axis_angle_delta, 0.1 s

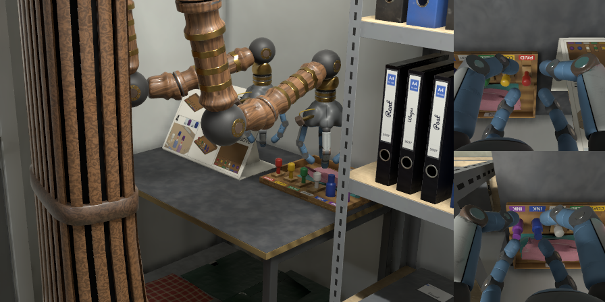R 580 -102 166, 5 1 -100, 53 85 4, 50, tips 0 -34 179, 35 0 179, 0 35 179, -35 0 179. L 522 142 165, 5 2 -100, -85 53 -4, 49, tips 0 34 179, 35 0 179, 0 -35 179, -35 0 179. Base. Camera -583 -1586 841, 46 82 -33, 87 -49 1

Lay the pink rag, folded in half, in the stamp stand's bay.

done
